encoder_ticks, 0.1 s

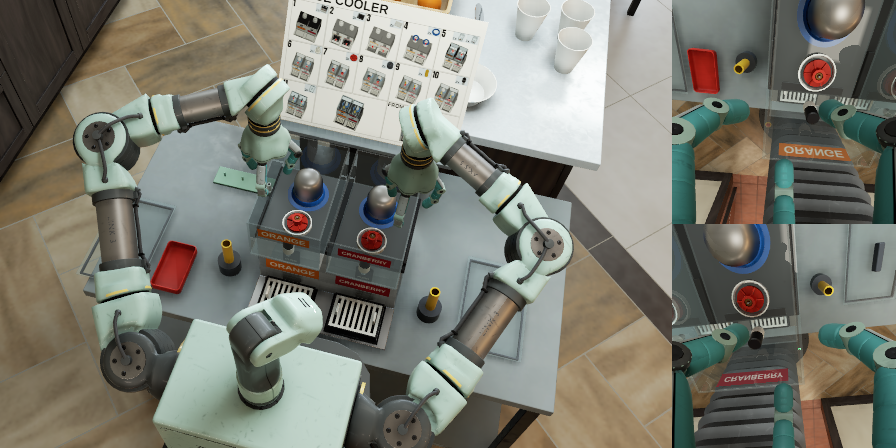R joints 109 30 -84 91 -121 132 -37, 499 -142 393, 0 0 -100, -60 -80 0, 64, tips 0 -40 147, 35 20 146, -35 20 146. L joints 116 30 -94 92 -109 121 -32, 495 143 391, 0 0 -100, 59 -81 0, 64, tips 0 40 147, 35 -20 146, -35 -20 146. Torso joints 377. Base. Camera -300 -156 1512, 54 10 -84, 25 -97 4
3289,2384,1093,3088,666,3553,1626,64,0,-40,147,35,20,146,-35,20,146,3363,2391,975,3100,807,3420,1685,64,0,40,147,35,-20,146,-35,-20,146,377,0,0,2048

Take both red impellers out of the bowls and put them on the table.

3226,2310,1108,3076,645,3506,1694,65,0,-41,147,34,21,146,-36,20,146,3301,2316,987,3079,791,3370,1743,65,0,40,147,35,-20,146,-34,-20,146,377,0,0,2048
